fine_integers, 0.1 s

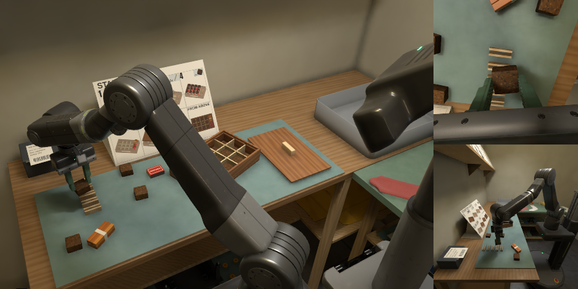R 615 294 953, 0 0 -100, -22 98 0, 39. Base. Camera -312 363 1741, 69 -40 -60, -48 -88 2
61513,29366,95294,3419,-31228,-63,3896,0,0,0

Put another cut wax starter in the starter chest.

62144,23926,95843,3548,-31182,23,2912,-4,1,0
